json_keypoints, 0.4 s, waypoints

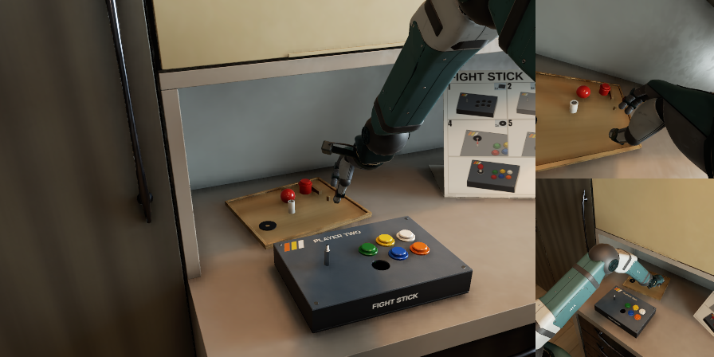R 717 -288 67, 30 14 -94, 69 -71 12, 42, tips 15 19 124, 24 75 125, 6 76 125. Camera 78 362 519, 73 -53 -42, -60 -80 -4
{"arm": {"points": [680.5, -304.1, 180.7, 695.4, -265.9, 63.8, 738.1, -309.8, 71.2], "thumb": [15.2, 18.6, 124.1], "index": [24.0, 74.9, 125.0], "middle": [6.2, 75.6, 125.4]}}

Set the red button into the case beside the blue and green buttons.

{"arm": {"points": [767.9, -331.0, 160.3, 801.1, -285.0, 50.1, 838.8, -333.3, 58.7], "thumb": [15.2, 18.3, 124.1], "middle": [6.2, 75.4, 125.3]}}
